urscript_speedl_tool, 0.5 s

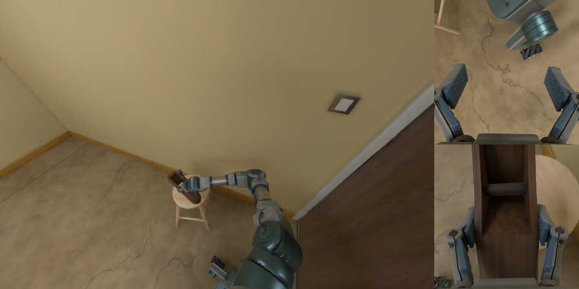R -218 858 479, -46 80 38, 65 1 76, 66. L -138 976 -275, 11 82 56, 34 50 -80, 94. Base. Head -55 45. Camera 1513, 0 70 71, 100 0 0

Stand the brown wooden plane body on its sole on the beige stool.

speedl(in_tool([-0.031, 0.121, 0.186, 0.04, 0.00, -0.06]), a=5) # right
rq_move(107) # right
speedl(in_tool([0.001, 0.000, 0.000, 0.00, 0.00, 0.00]), a=5) # left
rq_move(5) # left
set_base([0.000, 0.000, 0.000])
set_head([0.00, 0.00])
